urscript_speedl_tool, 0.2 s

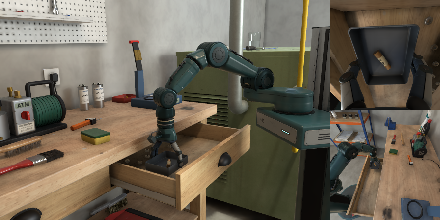R -3 400 947, 1 100 0, -82 0 57, 95, tips 0 -55 123, 10 55 124, -10 55 124. Camera 1203, -1 22 97, 100 2 0

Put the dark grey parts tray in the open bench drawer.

speedl(in_tool([-0.001, 0.000, 0.157, 0.00, 0.00, 0.00]), a=5)
rq_move(61)
set_thumb([0.000, 0.000, 0.000])
set_index([0.000, 0.000, 0.000])
set_middle([0.000, 0.000, 0.000])
